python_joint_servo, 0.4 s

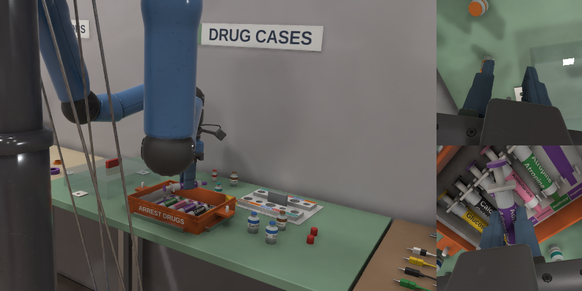R joints -34 -8 114 0 -106 -120, 330 -48 82, 0 -1 -100, 44 90 0, 17. L joints -3 12 92 0 -103 -102, 507 191 81, 0 -1 -100, -97 26 -1, 36. Torso joints 752. Base. Camera -490 -747 449, 78 58 -23, 60 -80 5
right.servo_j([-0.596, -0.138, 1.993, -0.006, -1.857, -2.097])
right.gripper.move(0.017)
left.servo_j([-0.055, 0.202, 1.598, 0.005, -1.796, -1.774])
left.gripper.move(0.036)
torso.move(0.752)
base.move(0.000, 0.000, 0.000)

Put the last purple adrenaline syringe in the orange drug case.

right.servo_j([-0.806, -0.040, 1.814, 0.001, -1.769, -2.390])
right.gripper.move(0.011)
left.servo_j([0.112, 0.336, 1.393, 0.000, -1.719, -1.636])
